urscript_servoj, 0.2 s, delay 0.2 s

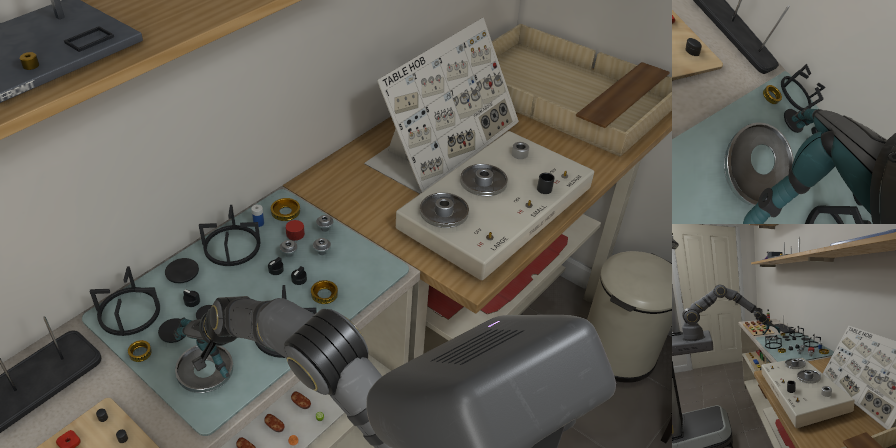R joints -7 46 -14 84 36 16 -31, 639 -13 49, 1 1 -100, 100 -1 1, 81, tips 12 -28 92, 18 107 92, 4 107 94. Torso joints 584. Base. Camera -166 435 1159, 52 -53 -66, -73 -68 -3
servoj([-0.1163, 0.8057, -0.2399, 1.4602, 0.6340, 0.2807, -0.5370])
rq_move(0)
set_thumb([0.012, -0.028, 0.092])
set_index([0.018, 0.107, 0.092])
set_middle([0.004, 0.107, 0.094])
set_torso([0.584])
set_base([0.000, 0.000, 0.0000])

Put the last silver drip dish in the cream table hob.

servoj([-0.0587, 0.8802, -0.1607, 1.4456, 0.6523, 0.2023, -0.5879])
set_middle([0.004, 0.108, 0.093])
